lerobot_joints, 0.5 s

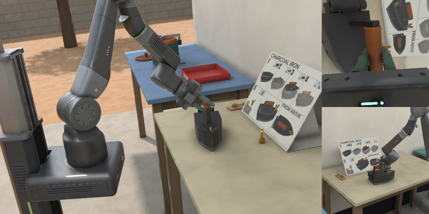R joints -38 35 104 86 -27 31, 513 214 925, 76 0 -65, 65 1 76, 27. Torso joints 459. Camera 418 -1144 1469, -6 93 -36, 99 3 -10
{"j1.pos": -37.6, "j2.pos": 35.2, "j3.pos": 104.1, "j4.pos": 86.1, "j5.pos": -27.4, "j6.pos": 30.7, "grip.pos": 25, "t1.pos": 459.0}

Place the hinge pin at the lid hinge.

{"j1.pos": -38.0, "j2.pos": 35.5, "j3.pos": 104.1, "j4.pos": 85.5, "j5.pos": -28.2, "j6.pos": 31.2, "grip.pos": 45, "t1.pos": 459.1}
